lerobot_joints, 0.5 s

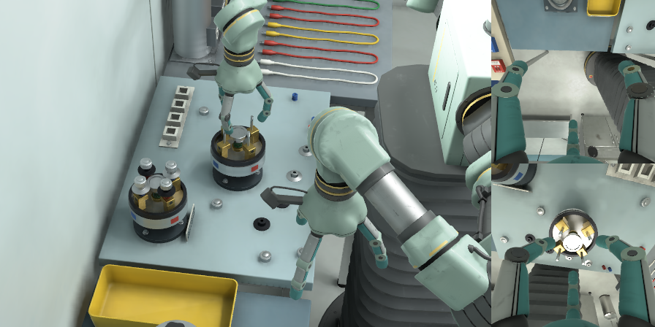R joints 100 24 -101 100 -112 98 -21, 487 -81 170, 0 0 -100, -41 -91 0, 74, tips 0 -40 149, 41 24 148, -41 24 148. L joints 126 78 -95 119 -128 149 -79, 329 412 329, 0 0 -100, 45 -89 0, 142, tips 0 82 147, 71 -41 147, -71 -41 147. Torso joints 385. Base. Camera 429 1178 1266, 2 -71 -70, -100 -5 2
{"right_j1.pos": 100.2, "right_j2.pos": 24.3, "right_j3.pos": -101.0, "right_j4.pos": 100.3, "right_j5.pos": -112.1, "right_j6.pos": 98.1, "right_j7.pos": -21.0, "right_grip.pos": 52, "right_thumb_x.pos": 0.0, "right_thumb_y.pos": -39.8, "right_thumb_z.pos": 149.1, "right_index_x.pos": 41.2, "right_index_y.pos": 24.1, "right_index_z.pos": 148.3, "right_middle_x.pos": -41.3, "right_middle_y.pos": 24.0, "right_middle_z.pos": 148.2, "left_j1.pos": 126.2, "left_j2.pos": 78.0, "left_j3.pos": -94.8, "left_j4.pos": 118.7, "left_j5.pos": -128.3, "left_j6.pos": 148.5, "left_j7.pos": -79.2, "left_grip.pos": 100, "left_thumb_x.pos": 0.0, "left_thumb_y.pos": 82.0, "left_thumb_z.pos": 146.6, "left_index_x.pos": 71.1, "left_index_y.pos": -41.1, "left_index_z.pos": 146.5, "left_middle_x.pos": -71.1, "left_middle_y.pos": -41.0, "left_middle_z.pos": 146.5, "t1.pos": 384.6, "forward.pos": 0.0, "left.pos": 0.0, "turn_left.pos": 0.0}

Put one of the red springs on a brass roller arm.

{"right_j1.pos": 100.1, "right_j2.pos": 24.3, "right_j3.pos": -101.0, "right_j4.pos": 100.3, "right_j5.pos": -112.1, "right_j6.pos": 98.1, "right_j7.pos": -21.0, "right_grip.pos": 23, "right_thumb_x.pos": 0.0, "right_thumb_y.pos": -24.6, "right_thumb_z.pos": 146.5, "right_index_x.pos": 20.9, "right_index_y.pos": 12.0, "right_index_z.pos": 146.1, "right_middle_x.pos": -21.7, "right_middle_y.pos": 11.9, "right_middle_z.pos": 146.1, "left_j1.pos": 126.2, "left_j2.pos": 78.0, "left_j3.pos": -94.8, "left_j4.pos": 118.7, "left_j5.pos": -128.3, "left_j6.pos": 148.5, "left_j7.pos": -79.2, "left_grip.pos": 100, "left_thumb_x.pos": 0.0, "left_thumb_y.pos": 82.0, "left_thumb_z.pos": 146.6, "left_index_x.pos": 71.1, "left_index_y.pos": -41.1, "left_index_z.pos": 146.5, "left_middle_x.pos": -71.1, "left_middle_y.pos": -41.0, "left_middle_z.pos": 146.5, "t1.pos": 384.6, "forward.pos": 0.0, "left.pos": 0.0, "turn_left.pos": 0.0}
